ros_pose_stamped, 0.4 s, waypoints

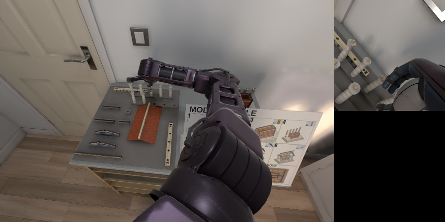R 473 -484 130, 0 -7 -100, 62 -78 5, 25, tips 12 21 105, 20 58 106, 6 58 105, -8 34 55, -17 33 50. Base. Head -56 50. Camera 94 -67 614, 36 -53 -77, -83 -56 0
pose: {position: {x: 0.4735, y: -0.4845, z: 0.1303}, orientation: {x: 0.945, y: 0.327, z: -0.011, w: 0.031}}
gripper: {position: 0.0245}
thumb: {thumb_x: 0.0122, thumb_y: 0.0210, thumb_z: 0.1046}
index: {index_x: 0.0201, index_y: 0.0582, index_z: 0.1056}
middle: {middle_x: 0.0057, middle_y: 0.0581, middle_z: 0.1052}
ring: {ring_x: -0.0079, ring_y: 0.0341, ring_z: 0.0550}
little: {little_x: -0.0174, little_y: 0.0326, little_z: 0.0497}
base: {forward: 0.0000, left: 0.0000, turn_left: 0.000}
head: {pan: -0.981, tilt: 0.877}

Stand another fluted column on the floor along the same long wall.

pose: {position: {x: 0.5056, y: -0.4577, z: 0.1252}, orientation: {x: 0.925, y: 0.379, z: -0.004, w: 0.041}}
gripper: {position: 0.0247}
thumb: {thumb_x: 0.0124, thumb_y: 0.0216, thumb_z: 0.1046}
index: {index_x: 0.0201, index_y: 0.0580, index_z: 0.1056}
middle: {middle_x: 0.0056, middle_y: 0.0576, middle_z: 0.1052}
little: {little_x: -0.0173, little_y: 0.0326, little_z: 0.0498}
head: {pan: -0.978, tilt: 0.876}
